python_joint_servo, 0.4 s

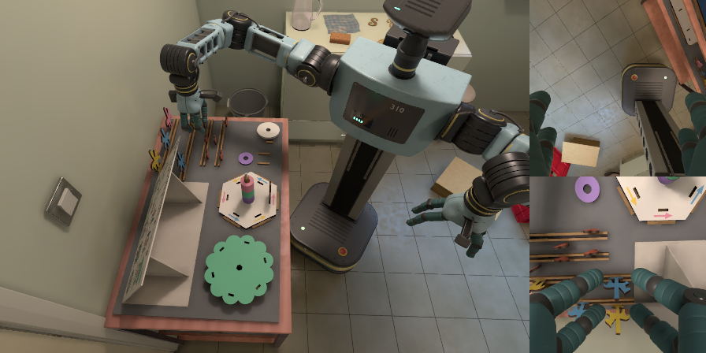R joints -10 97 28 102 -78 105 167, 394 -448 269, 1 1 -100, 87 50 1, 23, tips 18 -20 130, 19 19 131, -19 19 131, -19 -19 131. L joints 112 68 -80 122 -66 111 -31, 356 252 307, 0 0 -100, 0 -100 0, 112, tips 19 66 131, 19 -66 131, -19 -66 131, -19 66 131. Torso joints 731. Base. Camera 790 59 936, -45 -30 -84, -55 83 0
right.servo_j([-0.177, 1.700, 0.494, 1.787, -1.363, 1.836, 2.911])
right.gripper.move(0.023)
right.move_thumb(0.018, -0.020, 0.130)
right.move_index(0.019, 0.019, 0.131)
right.move_middle(-0.019, 0.019, 0.131)
right.move_ring(-0.019, -0.019, 0.131)
left.servo_j([1.947, 1.191, -1.394, 2.131, -1.152, 1.929, -0.542])
left.gripper.move(0.112)
left.move_thumb(0.019, 0.066, 0.131)
left.move_index(0.019, -0.066, 0.131)
left.move_middle(-0.019, -0.066, 0.131)
left.move_ring(-0.019, 0.066, 0.131)
torso.move(0.731)
base.move(0.000, 0.000, 0.000)

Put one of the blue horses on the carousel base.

right.servo_j([0.065, 2.015, -0.104, 1.628, -1.129, 1.518, 3.050])
right.move_index(0.019, 0.020, 0.131)
right.move_middle(-0.019, 0.020, 0.131)
right.move_ring(-0.019, -0.020, 0.131)
left.servo_j([1.946, 1.191, -1.395, 2.133, -1.153, 1.929, -0.541])
